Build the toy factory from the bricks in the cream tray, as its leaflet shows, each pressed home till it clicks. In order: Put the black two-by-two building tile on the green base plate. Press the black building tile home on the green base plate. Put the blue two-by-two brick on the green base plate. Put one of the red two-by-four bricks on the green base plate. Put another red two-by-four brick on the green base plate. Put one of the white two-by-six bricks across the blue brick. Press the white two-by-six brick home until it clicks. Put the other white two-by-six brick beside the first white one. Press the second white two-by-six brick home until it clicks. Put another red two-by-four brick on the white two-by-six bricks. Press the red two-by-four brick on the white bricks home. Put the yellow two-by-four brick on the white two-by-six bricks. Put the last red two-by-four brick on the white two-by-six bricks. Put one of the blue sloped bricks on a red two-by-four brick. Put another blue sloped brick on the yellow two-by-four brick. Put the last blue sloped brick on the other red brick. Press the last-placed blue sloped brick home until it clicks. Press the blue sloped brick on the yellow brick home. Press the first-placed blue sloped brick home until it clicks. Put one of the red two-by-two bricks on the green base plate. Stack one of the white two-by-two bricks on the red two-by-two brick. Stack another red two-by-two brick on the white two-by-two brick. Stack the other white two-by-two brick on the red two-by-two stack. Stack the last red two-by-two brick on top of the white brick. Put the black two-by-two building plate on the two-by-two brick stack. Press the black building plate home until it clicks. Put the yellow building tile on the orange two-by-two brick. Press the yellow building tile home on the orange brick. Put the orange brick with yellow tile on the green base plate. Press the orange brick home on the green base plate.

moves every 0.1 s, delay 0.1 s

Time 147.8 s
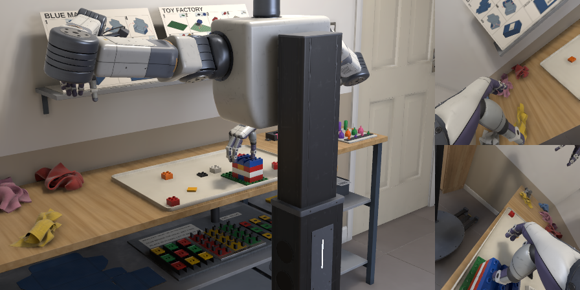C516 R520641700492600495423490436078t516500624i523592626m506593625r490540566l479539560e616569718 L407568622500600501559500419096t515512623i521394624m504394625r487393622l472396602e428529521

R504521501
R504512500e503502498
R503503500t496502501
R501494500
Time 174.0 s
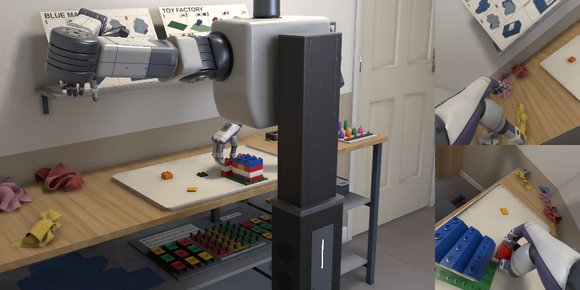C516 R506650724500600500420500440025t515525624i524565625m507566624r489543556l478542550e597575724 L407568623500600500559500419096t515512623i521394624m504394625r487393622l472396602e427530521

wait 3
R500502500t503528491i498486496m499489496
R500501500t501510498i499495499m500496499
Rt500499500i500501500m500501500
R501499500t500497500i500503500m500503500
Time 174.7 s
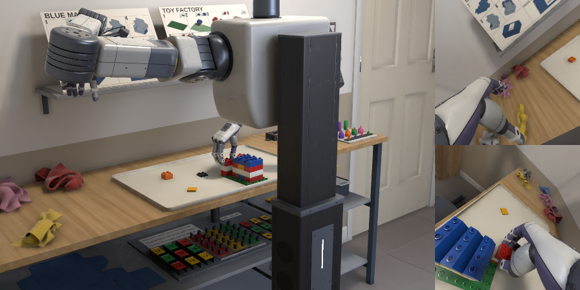C516 R505650724500600499420500440027t514524624i524565626m506566625r489543556l478542550e597575724 L407568623500600500559500419096t515512623i521394624m504394625r487393622l472396602e427530521

R503489500t500496500i500505500m500505500
R507478502500501500500t501488499i500515499m500515500r500498504l501498504e510486503
R520473505500502500500t501491500i499512500r500499504l500499503e522480501
R534475507500504500500t500495500i499507500m500506501r500498507l501498506
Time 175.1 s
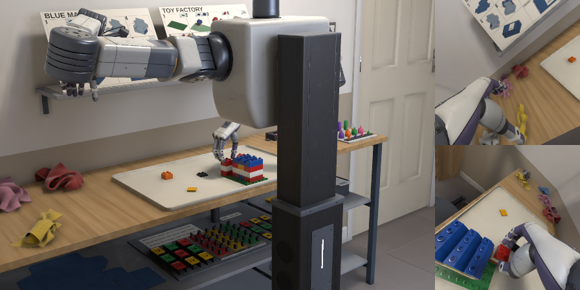C516 R508644724500600500419500441046t515516624i524576625m506577625r490542558l478541553e602570724 L407568623500600500559500419096t515512623i521394624m504394625r487393622l472396602e427530521

R545481509500506500500r500499504l500499503
R550488511500507500500t500501500r500500503l500500503
R552495511500507500500m500499500r500500502l501500502
R551498511500507500500l501500502
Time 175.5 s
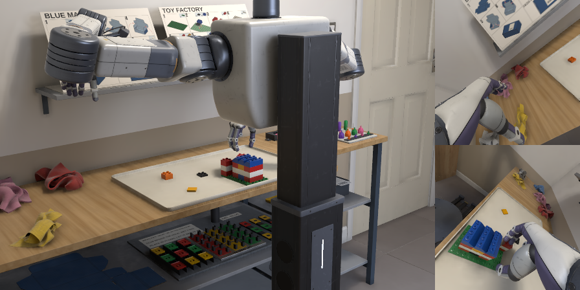C516 R527637728500600500414500448051t515514624i523580626m506580626r490541563l478540557e621561718 L407568623500600500559500419096t515512623i521394624m504394625r487393622l472396602e428530521

R552501511500507500500r500500502
R552503511500507500500r500500502l500500501
R552507511500507500500
R550511511500506500500r500499501
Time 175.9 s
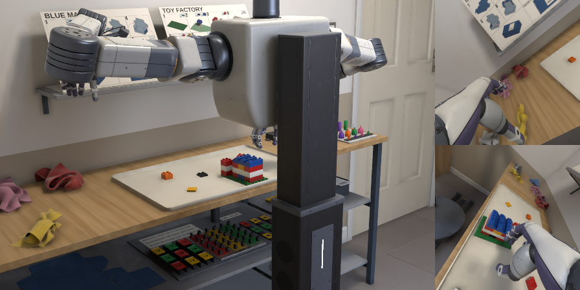C516 R549637733500600500409500458051t515514624i523580626m506580626r490541565l478539559e635552709 L407568623500600500559500419096t515512623i521394624m504394625r487393622l472396602e427530521

R545519510500506500500
R539526509500505500500
R527529506500504499500
R515529503
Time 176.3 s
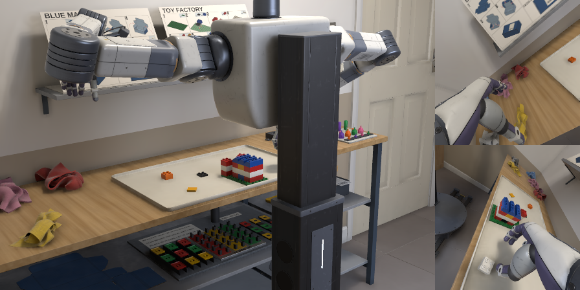C516 R568646736500600500406500465051t515514624i523580626m506580626r490540566l478539559e638550706 L407568623500600500559500419096t515512623i521394624m504394625r487393622l472396602e427530521

R505523501
R501515500500500500500
R500507500
hold
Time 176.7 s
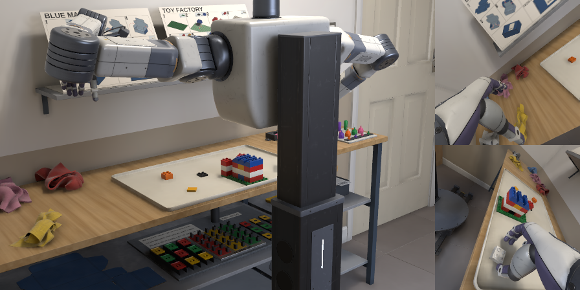C516 R570655737500600500406500466051t515514624i523580626m506580626r490540566l478539559e637553707 L407568623500600500559500419096t515512623i521394624m504394625r487393622l472396602e427530521

hold
hold
R500509501t500505500i500495500m500495500
R499518500
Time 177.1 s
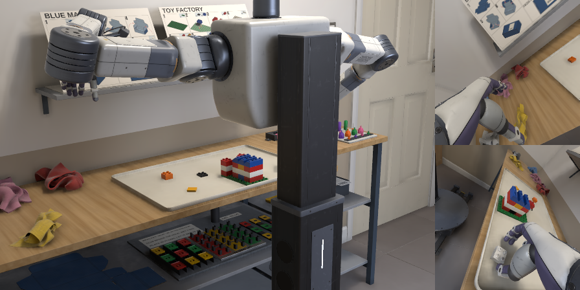C516 R570656737500600500406500466049t515515624i523579626m506578626r490540566l478539559e636554707 L407568623500600500559500419096t515512623i521394624m504394625r487393622l472396602e427530521

R499517500t500505500i500495500m500495500e493508505
R500509500t500504500i500494500m500495500
R500503501t500504500i500494500m500495500
Ri500494500m500495500
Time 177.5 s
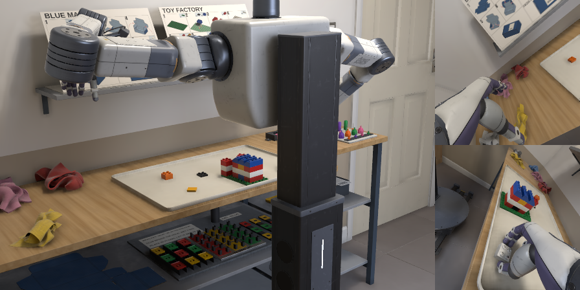C516 R570661737500600500406500466035t515521624i523571626m506571626r490540566l478539559e634557708 L407568623500600500559500419096t515512623i521394624m504394625r487393622l472396602e427530521

Rt500504500i500494500m500495500
Rt500504500i500494500m500495500
Rt500504500i500494500m500494500
Rt500505499i500496499m500497499
R500499500t501519495i499490497m499492496r500501498l501500499
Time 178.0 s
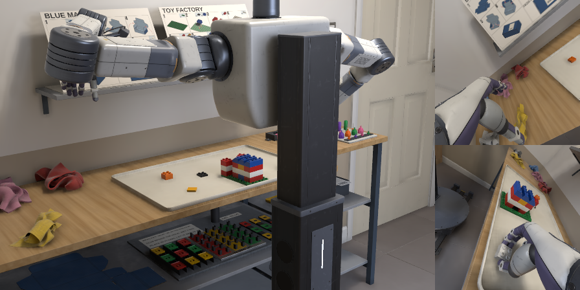C516 R570661737500600500406500466028t515522625i524565626m506566626r490540566l478539559e634557708 L407568623500600500559500419096t515512623i521394624m504394625r487393622l472396602e427530521

R500497500t503532489i498485494m499486493r500500497l501500497
R499488500t504535487i497483494m499485493
R498477500t504536486i497482493m499484493r500500497l501500498
R491466498500498500500r500500497l501501498
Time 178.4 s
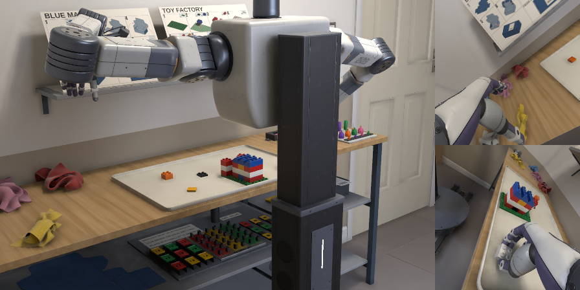C516 R570657737500600500406500466025t515525624i523565625m506565625r490540563l479540556e636554708 L407568623500600500559500419096t515512623i521394624m504394625r487393622l472396602e427530521

R482459495500496500500t504535487l500500498
R470462493500495500500i498481493r500500497l500500498
R460471492499494500500
R452481491499493500500r500501497l500501498
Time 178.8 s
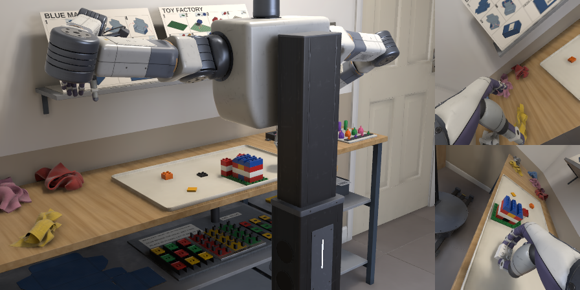C516 R560642735500600501408500461025t515525624i523565625m505565625r490540560l479540554e636551708 L407568623500600500559500419096t515512623i521394624m504394625r487393622l472396602e427530521

R449488490500492500500
R448494489500492500500
R448497489500492500500r500501498l500501498e467519521
R448499489500492500500e463518521
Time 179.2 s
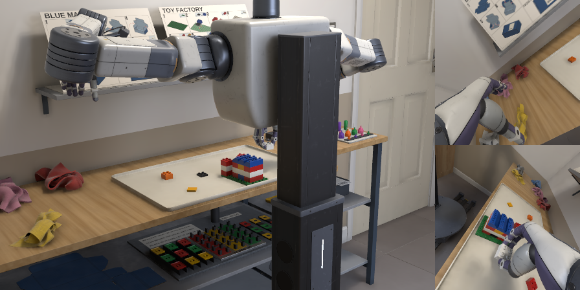C516 R539637731500600500413500451025t515525624i523565625m505565625r490541558l478541552e625559716 L407568623500600500559500419096t515512623i521394624m504394625r487393622l472396602e427530521

R448500489500493501500e461517519
R448501488500493500500r500502499
R451503490500494500500
R460507491500495500500
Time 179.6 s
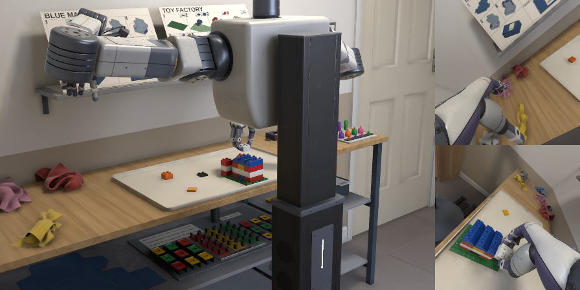C516 R516637726500600500419500441025t515525624i523565625m505565625r490543556l478542551e607567724 L407568623500600500559500419096t515512623i521394624m504394625r487393622l472396602e427530521

R471511494500496501500
R483512496
R494512498
R499507500500500500500
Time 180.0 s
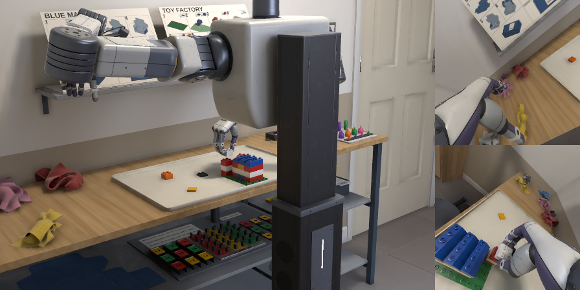C516 R506642724500600500422500438025t515525624i523565625m505565625r490543556l478542551e599572725 L407568623500600500559500419096t515512623i521394624m504394625r487393622l472396602e427530521

R500503500
R500500500t503535486
hold
hold
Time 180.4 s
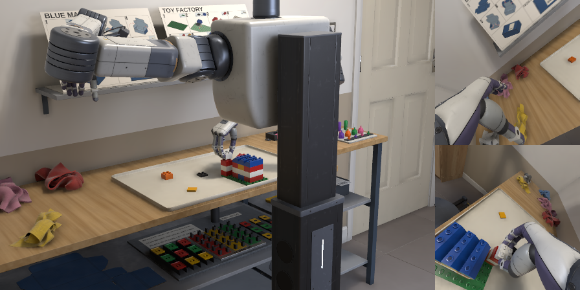C516 R505643724500600500422500438025t515525624i523565625m505565625r490543556l478542551e598572725 L407568623500600500559500419096t515512623i521394624m504394625r487393622l472396602e427530521

R500502500500500499500
R499505500499500498500
hold
R498502500
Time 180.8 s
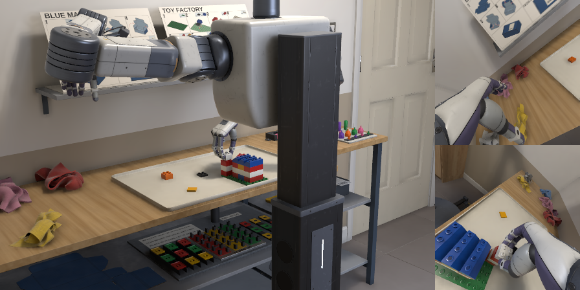C516 R505644724502600499422501438025t514525624i523565625m505565625r490543556l478542551e597572725 L407568623500600500559500419096t515512623i521394624m504394625r487393622l472396602e427530521

R499502499
hold
R500503499
R501503499
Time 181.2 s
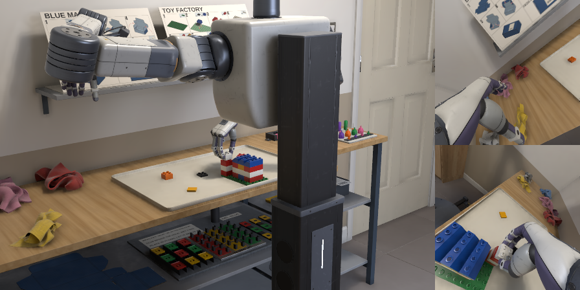C516 R505644724502600499422501438025t514525624i523565625m505565625r490543556l478542551e597572725 L407568623500600500559500419096t515512623i521394624m504394625r487393622l472396602e427530521

hold
R501503500
hold
R500504500
R500508500
R500511500
R500513500
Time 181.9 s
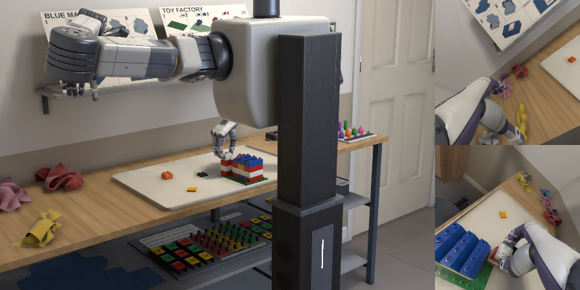C516 R505644724501600499422500438025t514524624i523564625m505565625r490543556l478542551e597573725 L408568623500600500559500419096t515512623i521394624m504394625r487393622l472396602e427530521

R501515500
hold
hold
R501509501
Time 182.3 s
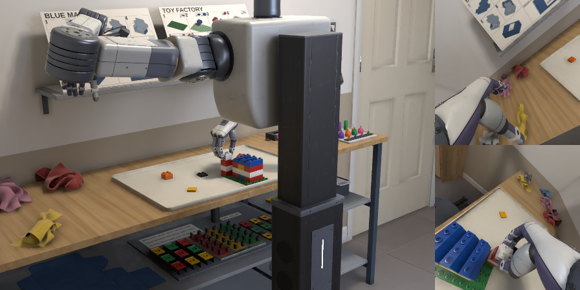C516 R505645724501600499422500438025t514523624i523563625m505564624r490543556l478542551e597573725 L408568623500600500559500419096t515512623i521394624m504394625r487393622l472396602e427530521

R501506501
R501505501
Re499498501
hold
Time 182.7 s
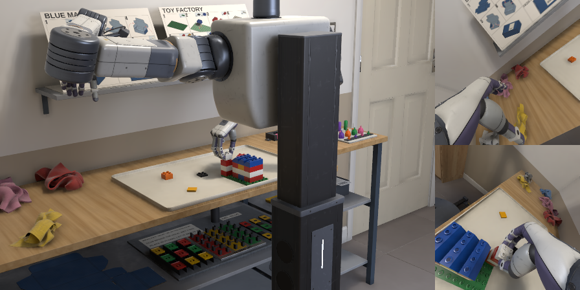C516 R505645724502600499422501438025t514524624i523564625m505564624r490543556l478542551e597572725 L407568623500600500559500419096t515512623i521394624m504394625r487393622l472396602e427530521

hold
R501503500500501500500
R500501500
R500501499500501500500
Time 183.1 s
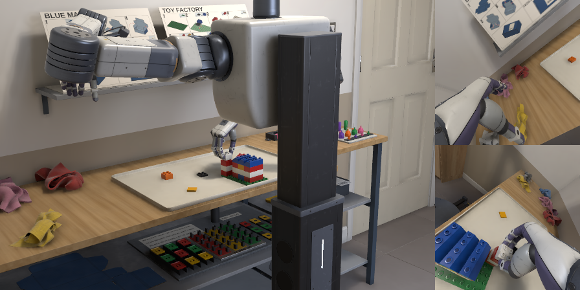C516 R505644724501600499421500438025t514524624i523564625m505564624r490543556l478542551e597572725 L407568623500600500559500419096t515512623i521394624m504394625r487393622l472396602e427530521

R501501499
R502501499
hold
R501501501
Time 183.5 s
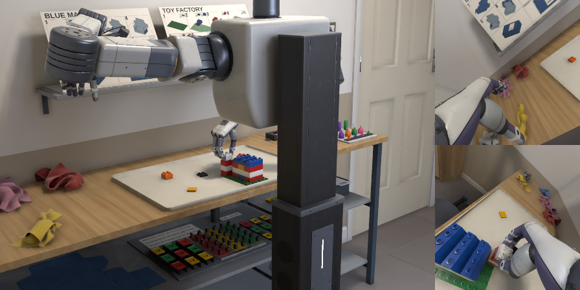C516 R505644724501600499421501439025t514524624i523564625m505565624r490543556l478542551e598572725 L407568623500600500559500419096t515512623i521394624m504394625r487393622l472396602e427530521

hold
R500501502t505535487m500484493
hold
R500502501
R500503500
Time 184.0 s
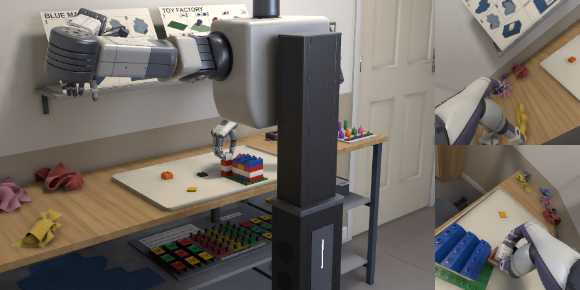C516 R505645724501600499421500439025t514524624i523564625m505564624r490543556l478542551e597572725 L407568623500600500559500419096t515512623i521394624m504394625r487393622l472396602e427530521

R500506500
R500510500
R501511500
R500511500
hold
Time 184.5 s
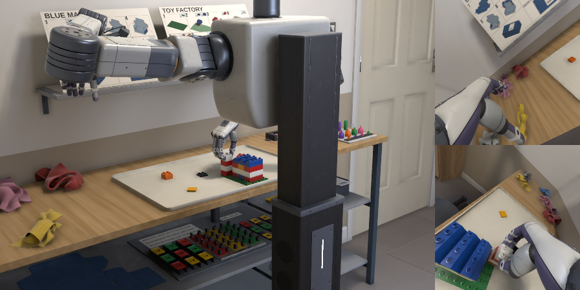C516 R505646724501600499421500439025t514524624i523564625m505564624r490543556l478542551e597573725 L408568623500600500559500419096t515512623i521394624m504394625r487393622l472396602e427530521

R501509500
R501506500
R501502500
hold
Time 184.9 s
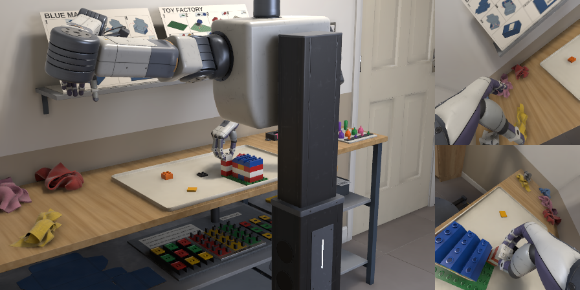C516 R505646724501600499421501439025t514524624i523564625m505564624r490543556l478542551e597573725 L407568623500600500559500419096t515512623i521394624m504394625r487393622l472396602e428530521

R500502500
hold
hold
Rt503528492i499487496m500488496
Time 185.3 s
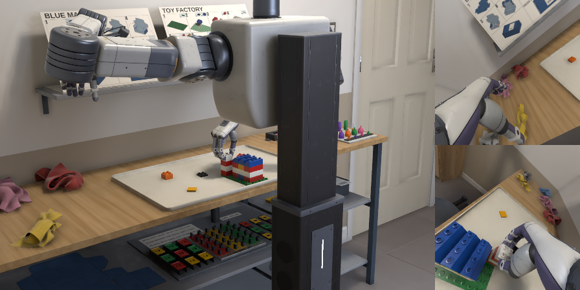C516 R505645724501600499421500439026t514523624i523564625m505565625r490543556l478542551e597573725 L407568623500600500559500419096t515512623i521394624m504394625r487393622l472396602e427530521

R500501500t501510498i500495499m500496499
Rt500499500i500501500m500501500
R501498500t500497500i499503500m500503500
R502488503500501500500t500496500i499505500m500505500
R503479509500504500500t500489500i500515500m500514500r500498504l500499504
R507481527500513500500t501492500i501515500m501513500l500499503
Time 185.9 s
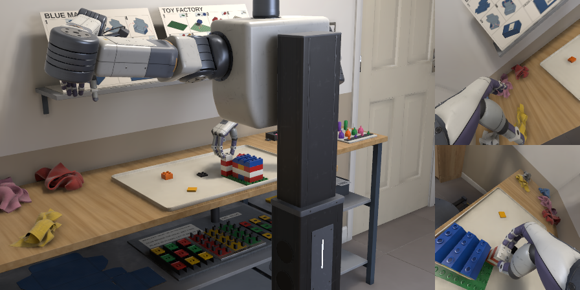C516 R506641725501600499419501441040t514517624i522572625m505572625r490543557l478541551e599571725 L407568623500600500559500419096t515512623i521394624m504394625r487393622l472396602e427530521

R513489546500522500500t501496500i501509500m501508500r500498507l501498505
R517495557500529500500i501501500r500500504l500500503e518489498
R517499558501532501500t500501500r500500504l500500503e515490498
R516502558501533501500l500500502e512493498
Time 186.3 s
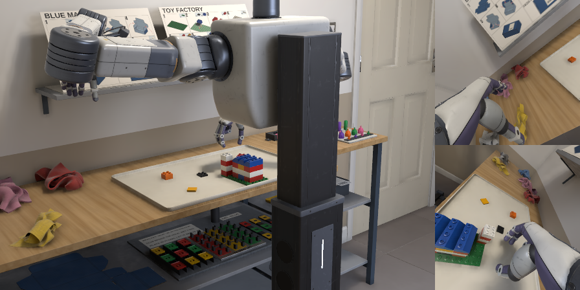C516 R513638747501600499403500476052t515513624i524580625m506580625r490541563l478540556e606566725 L407568623500600500559500419096t515512623i521394624m504394625r487393622l472396602e427530521

R516506556501533500500r500500502e506496499
R516514554501532500500r500500502l500500501
R514522549501529500500l501500501
R510530535501522500500r500499501
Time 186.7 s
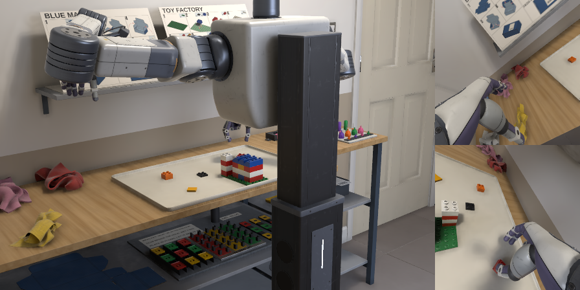C516 R520643770500600499402500522051t515514624i524580625m506580625r490541566l478540558e607567724 L407568623500600500559500419096t515512623i521394624m504394625r487393622l472396602e427530521

R505532520501514500500
R502527508l500499501
R500519502501502500500
R500509500
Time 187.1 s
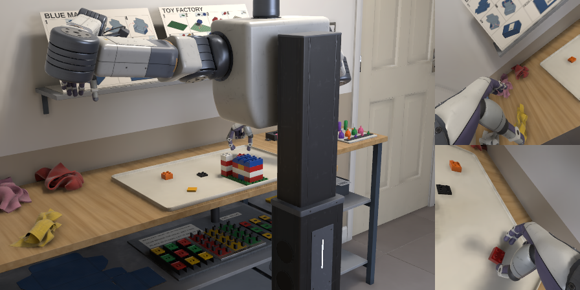C516 R521654775500600500406500535051t515514624i524580625m506580625r490540566l479539559e603572724 L407568623500600500559500419096t515512623i521394624m504394625r487393622l472396602e427530521

hold
hold
R500510500t500505500i500495500m500496500
R500518500
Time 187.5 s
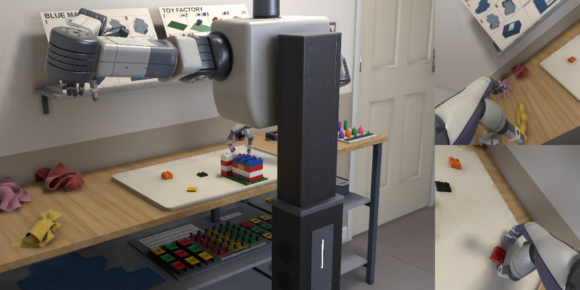C516 R521656776500600500406500535049t515515624i524579625m506579625r490540566l479539559e602573723 L407568623500600500559500419096t515512623i521394624m504394625r487393622l472396602e427530521

R499517499t500505500i500495500m500496500
R500510500t500504500i500495500m500496501
Rt500504500i500495500m500496501
Rt500504500i500495500m500495500
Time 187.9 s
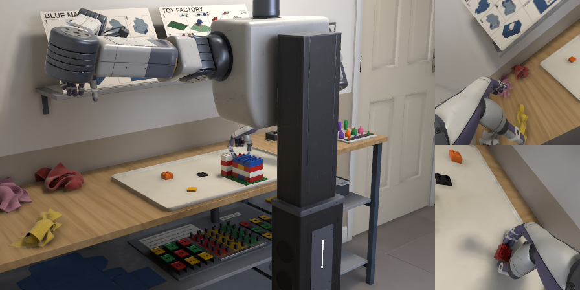C516 R521661775500600500406500535037t515520624i524572625m506574626r490540566l479539559e600576723 L407568623500600500559500419096t515512623i521394624m504394625r487393622l472396602e427530521

Rt500504500i500495500m500494500
Rt500504500i500495500m500494500
Rt500504500i500495500m500495500
Rt500499500i499500500
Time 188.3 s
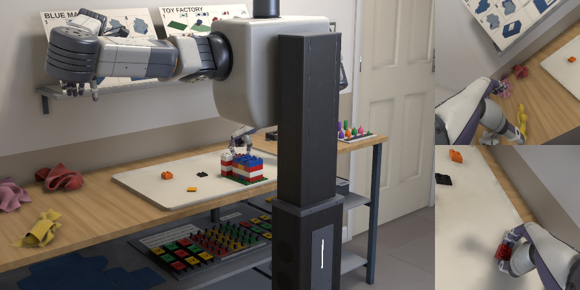C516 R521661775500600500406500535029t515523625i524567626m506568626r490540566l479539559e600576723 L407568623500600500559500419096t515512623i521394624m504394625r487393622l472396602e427530521

Rt501513497i499494498m500494498r500500499l500500499
Rt502526492i498487496m500489495r500500497l501500498
R500500500t503536486i498483494m499484493l501501497
R500497500i498483494r500500497
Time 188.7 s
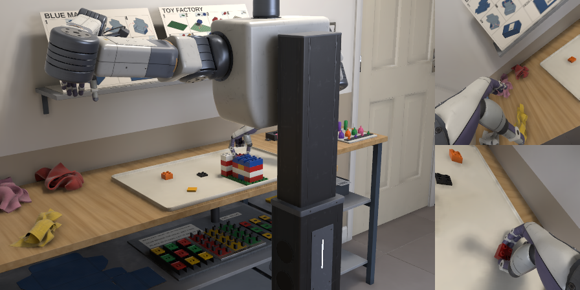C516 R521661775500600500406500535026t515525624i524566625m506566625r490540564l479539557e600576723 L407568623500600500559500419096t515512623i521394624m504394625r487393622l472396602e427530521

R500486499i498482494m499483493r500500497l501500498e505489504
R499472498500498500500t504534487r500500497l500500498
R496458491500491500500r500500497l500500498
R494452480500483500500
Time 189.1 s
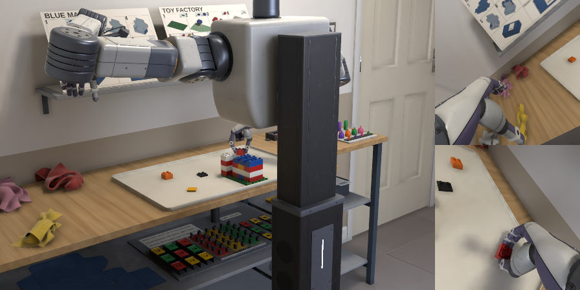C516 R521651774500600500404500530025t515525624i524566625m506566625r491540560l479540554e604570724 L407568623500600500559500419096t515512623i521394624m504394625r487393622l472396602e427530521

R490456465500475500500r500501497l500501498
R487468453499470500500
R484481445499467500500e499495502
R482491441499466500500r499501498l500501498
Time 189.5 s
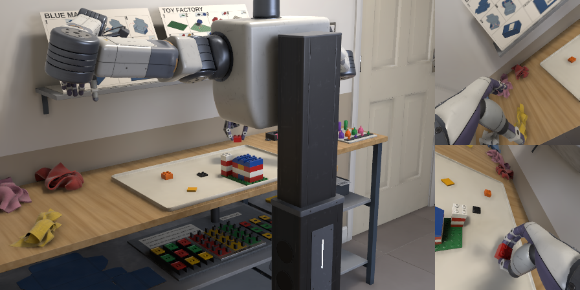C516 R515636756500600501401500489025t515525624i524566625m506566625r491541558l479541553e608565724 L407568623500600500559500419096t515512623i521394624m504394625r487393622l472396602e427530521

R482497440499466500500
R483500441499468500500
R485502449500475500500r500502499
R488504459500481500500
